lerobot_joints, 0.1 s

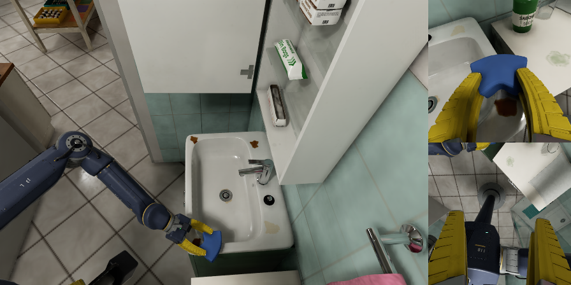R joints 127 28 -71 110 -98 140 -142, 351 -101 1421, 0 0 -100, 6 -100 0, 110. L joints 80 35 -121 102 -11 -19 -78, 630 37 867, 48 -70 -53, -83 -57 0, 60. Camera 488 -190 1851, 37 48 -79, 79 -61 0
{"right_j1.pos": 126.8, "right_j2.pos": 28.2, "right_j3.pos": -70.8, "right_j4.pos": 109.6, "right_j5.pos": -98.0, "right_j6.pos": 139.5, "right_j7.pos": -142.0, "right_grip.pos": 100, "left_j1.pos": 79.9, "left_j2.pos": 34.6, "left_j3.pos": -120.6, "left_j4.pos": 101.6, "left_j5.pos": -10.7, "left_j6.pos": -18.8, "left_j7.pos": -77.7, "left_grip.pos": 54}

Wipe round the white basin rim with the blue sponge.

{"right_j1.pos": 126.9, "right_j2.pos": 28.2, "right_j3.pos": -70.8, "right_j4.pos": 109.6, "right_j5.pos": -98.0, "right_j6.pos": 139.6, "right_j7.pos": -142.1, "right_grip.pos": 100, "left_j1.pos": 78.6, "left_j2.pos": 41.0, "left_j3.pos": -119.9, "left_j4.pos": 105.9, "left_j5.pos": -17.3, "left_j6.pos": -12.7, "left_j7.pos": -80.9, "left_grip.pos": 53}
